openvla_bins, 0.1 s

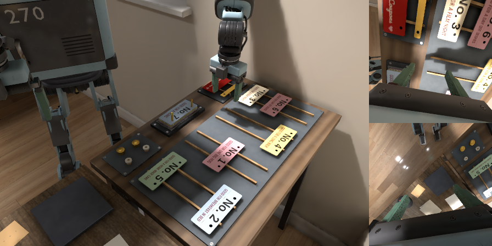R -352 -7 596, 2 77 64, 95 -22 24, 110. L 140 -102 965, 2 76 64, 75 41 -51, 76. Base. Camera 627, -2 -77 -64

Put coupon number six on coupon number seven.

128 128 128 128 128 128 255 146 126 130 128 128 128 176 128 128 128
